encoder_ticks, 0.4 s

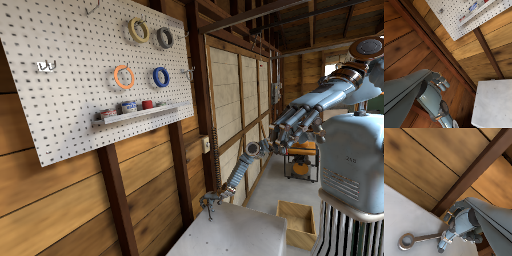R joints 54 46 -109 48 -148 39 -54, 564 -491 28, 0 0 -100, 62 -79 0, 58, tips 16 52 128, 26 126 127, 7 126 127, -9 64 72, -20 60 63. L joints 89 71 -28 110 78 -107 53, 470 192 675, 0 0 -100, -100 0 0, 108, tips 16 -23 126, 25 -155 127, 6 -155 127, -11 -156 122, -28 -156 103. Torso joints 602. Camera 798 557 834, -17 -96 -21, -97 20 -12
2667,2576,807,2594,361,2494,1434,58,16,52,128,26,126,127,7,126,127,-9,64,72,-20,60,63,3060,2853,1727,3302,2932,832,2648,108,16,-23,126,25,-155,127,6,-155,127,-11,-156,122,-28,-156,103,602

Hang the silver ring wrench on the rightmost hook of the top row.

2651,2544,809,2531,375,2467,1419,30,16,66,127,26,110,127,7,111,127,-9,64,72,-20,61,63,3060,2854,1727,3303,2932,832,2648,108,16,-23,126,25,-155,127,6,-155,127,-11,-156,122,-28,-156,103,602
